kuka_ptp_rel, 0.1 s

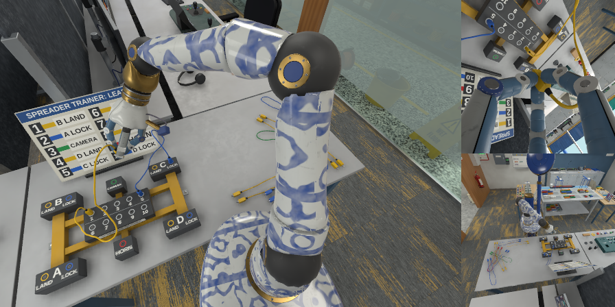R joints 18 30 62 95 10 62 -82, 394 341 1141, -27 53 -81, -37 71 59, 7, tips 0 -9 145, 12 5 146, -11 5 146. Torso joints 570. Base. Camera 11 134 1584, 56 -13 -81, -23 -97 0

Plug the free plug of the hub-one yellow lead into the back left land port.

PTP_REL {A1 -0.16, A2 -0.02, A3 -0.04, A4 -0.01, A5 -0.04, A6 -0.07, A7 0.12}
GRIP(0.0)
SET_base({forward -0.3, left 1.7, turn_left 0.23})
